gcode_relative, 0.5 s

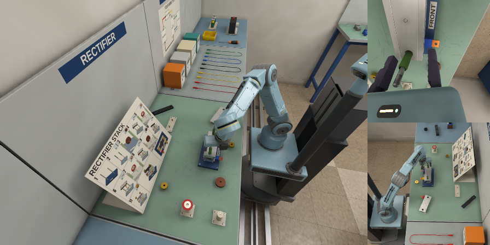R 390 344 987, 4 -14 -99, -95 -30 0, 60. Base. Camera 412 861 1684, 19 -66 -73, -97 -24 -3

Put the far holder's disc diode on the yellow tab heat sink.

G91 G1 X20.0 Y90.5 Z6.6 A-15.7 B-5.4 C37.7 S59.5
